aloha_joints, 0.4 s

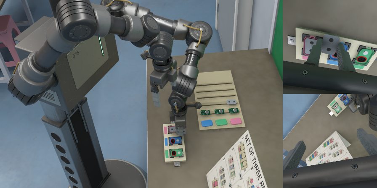R joints 143 -8 -131 102 -32 42 -157, 457 8 421, 0 0 -100, 0 100 0, 110. L joints 75 22 -109 104 -69 -20 21, 427 156 51, 0 0 -100, 51 -86 0, 31. Torso joints 843. Camera 986 -834 1349, -44 59 -68, 85 52 -11
[1.302, 0.381, -1.908, 1.812, -1.199, -0.346, 0.371, 0.28, 2.491, -0.138, -2.284, 1.774, -0.552, 0.742, -2.744, 1.00, 0.843]

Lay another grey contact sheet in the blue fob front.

[1.268, 0.281, -1.901, 1.768, -1.215, -0.366, 0.441, 0.27, 2.490, -0.139, -2.284, 1.773, -0.552, 0.742, -2.744, 1.00, 0.843]
